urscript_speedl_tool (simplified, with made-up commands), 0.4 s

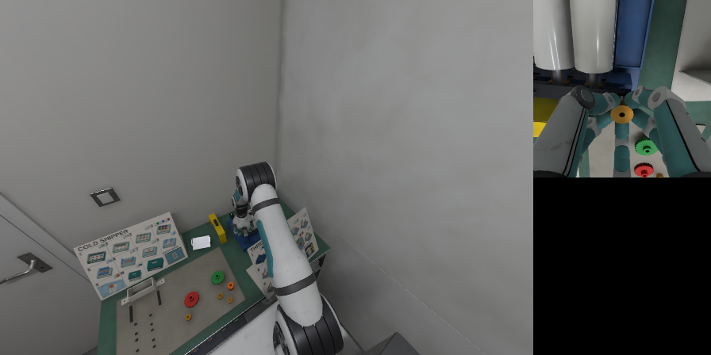R -131 874 639, 0 100 1, -26 1 -97, 19, tips 0 -18 146, 18 -6 146, 11 14 146, -11 14 146, -17 -5 146. Base. Camera 1033, 0 60 80, 100 0 0

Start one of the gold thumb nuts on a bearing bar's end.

speedl(in_tool([-0.001, -0.001, 0.030, 0.00, 0.00, 0.00]), a=5)
rq_move(248)
set_thumb([0.000, 0.000, 0.000])
set_index([0.000, 0.000, 0.000])
set_middle([0.000, 0.000, 0.000])
set_ring([0.000, 0.000, 0.000])
set_little([0.000, 0.000, 0.000])
set_base([0.000, 0.000, 0.000])
